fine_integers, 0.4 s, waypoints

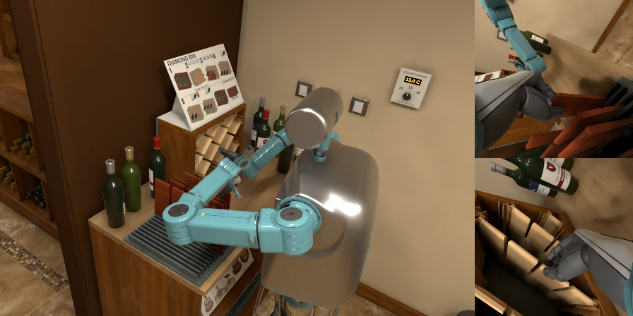R 530 -457 166, 96 -23 17, -6 -74 -67, 18, tips 15 30 125, 21 63 126, 4 63 125. L 376 -114 194, 41 -5 -91, 18 98 3, 5, tips 15 -35 125, 21 -55 126, 4 -55 126. Base. Camera -20 944 1053, 27 -81 -52, -92 -37 10
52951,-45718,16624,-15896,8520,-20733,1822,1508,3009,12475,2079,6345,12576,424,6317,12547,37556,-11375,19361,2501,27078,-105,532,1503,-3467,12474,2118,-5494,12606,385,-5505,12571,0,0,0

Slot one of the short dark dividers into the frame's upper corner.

52943,-45734,16630,-15895,8520,-20733,1921,1510,2864,12476,2078,6496,12575,425,6521,12545,37568,-11377,19871,2497,27078,-107,0,1724,-5670,11637,2017,-4294,12006,433,-4788,12249,5,0,4
